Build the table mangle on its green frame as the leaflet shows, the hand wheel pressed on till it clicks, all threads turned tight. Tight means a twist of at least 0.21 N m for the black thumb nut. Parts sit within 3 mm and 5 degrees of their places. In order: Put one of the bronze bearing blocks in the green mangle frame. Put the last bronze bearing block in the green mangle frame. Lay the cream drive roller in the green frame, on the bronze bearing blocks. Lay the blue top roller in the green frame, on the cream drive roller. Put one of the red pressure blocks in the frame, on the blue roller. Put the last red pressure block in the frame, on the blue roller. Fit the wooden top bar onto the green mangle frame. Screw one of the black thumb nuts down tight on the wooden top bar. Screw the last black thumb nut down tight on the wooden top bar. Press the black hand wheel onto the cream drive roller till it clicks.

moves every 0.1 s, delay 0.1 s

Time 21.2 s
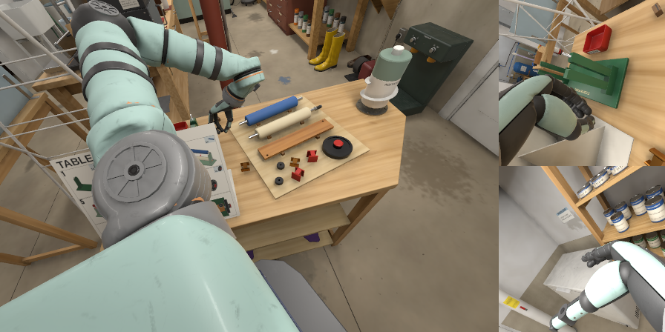C553 R642489207588518545542518411081t513490603i518589604m503590605e594544238 L464604371497597474599499485007t513469603i517452604m504447605e435528342 E554549

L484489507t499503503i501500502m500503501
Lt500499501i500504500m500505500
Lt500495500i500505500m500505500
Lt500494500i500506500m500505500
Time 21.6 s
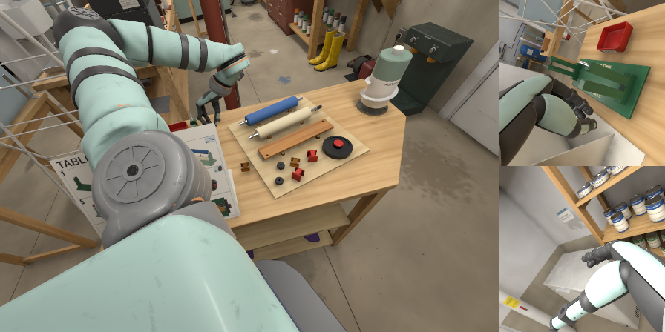C553 R642489207588518545542518411081t513490603i518589604m503590605e594544238 L462603372497597474599500488004t513470605i518454605m504452605e432528341 E554549

Li500504500m500505500
Lt500498500i500501500m500501500
L502496498500496500500t500507500i500490500m500492500
L507493496501491501500t500513500i500489499m500486500
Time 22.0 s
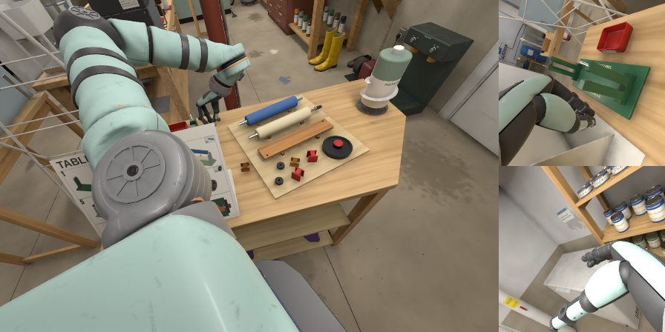C553 R642489207588518545542518411081t513490603i518589604m503590605e594544238 L462603372498597474600500491000t513468605i518456606m504454605e433528341 E554549

L512489495502486502500t500518500i500480500m500483500
L515486493502481502500t500518500i500480500m500483500
L518484492503477502500
L520483492503474502500
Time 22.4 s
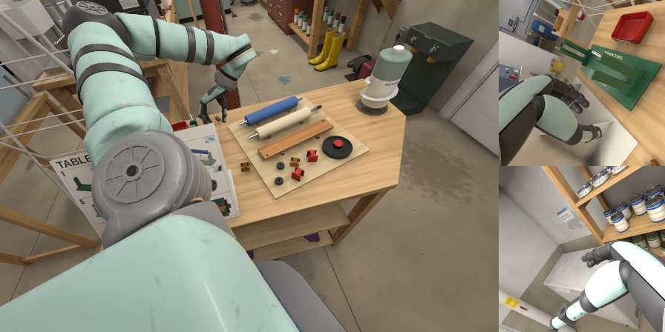C553 R642489207588518545542518411081t513490603i518589604m503590605e594544238 L468598370502597477598503518040t513487605i518434606m503434605e437527343 E554549

L521482491502473503500
L521482491502473503500
L521483491503474502500
L521483491503473502500
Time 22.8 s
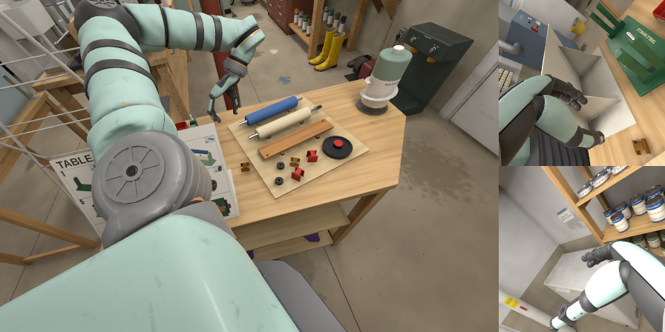C553 R642489207588518545542518411081t513490603i518589604m503590605e594544238 L478591367506598483582505557045t513490605i518432606m503432605e441526345 E554549

L521482491503473503500
L521482491503473503500
L521482491502473502500
L521483491502473502500
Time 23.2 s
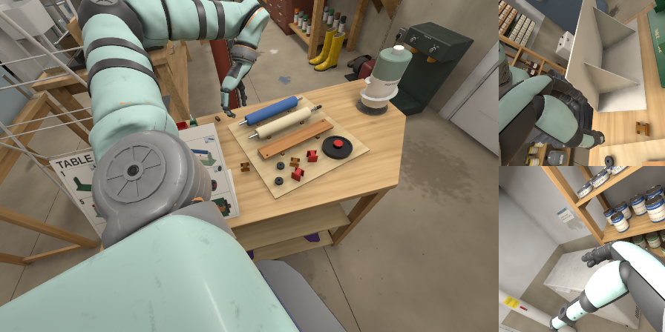C553 R642489207588518545542518411081t513490603i518589604m503590605e594544238 L488583364507599490552504585046t513490605i518432606m503432605e442525345 E554549

L521483491503473503500
L521482491503473503500
L520483491502475502500
L517486492502478502500
